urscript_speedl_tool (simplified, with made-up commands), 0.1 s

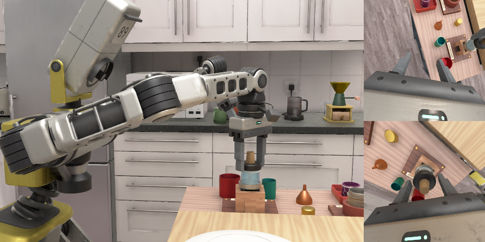R 170 268 1062, 0 100 0, -76 0 -65, 67. L 190 212 1300, 43 86 -29, -56 0 -83, 66. Base. Camera 397, 0 15 99, 100 1 0

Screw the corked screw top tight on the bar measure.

right: speedl(in_tool([0.001, 0.001, 0.000, 0.07, -0.05, -2.11]), a=5)
right: rq_move(99)
left: speedl(in_tool([0.000, 0.000, 0.000, 0.00, 0.00, 0.00]), a=5)
left: rq_move(101)
set_base([0.000, 0.000, 0.00])
